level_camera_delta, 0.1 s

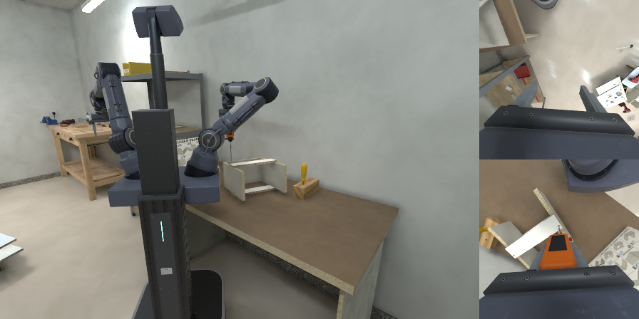R -57 216 1368, 3 100 -9, -99 4 10, 42. L -828 240 1467, -8 99 10, -85 -2 -52, 84. Base. Camera 597, 0 27 96, 100 1 0

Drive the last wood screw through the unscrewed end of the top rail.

R500512496500500500490 L500500500 B500500500
